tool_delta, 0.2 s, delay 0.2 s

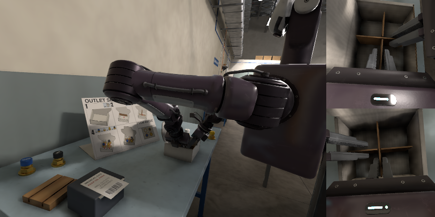R 166 344 833, -45 87 21, 42 0 91, 9. L 118 344 810, 29 74 61, 91 0 -42, 16. Base. Camera 391, 1 18 98, 100 -8 0

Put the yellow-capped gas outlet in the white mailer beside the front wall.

R509499486500500500507 L511500488500500500500 B500500500
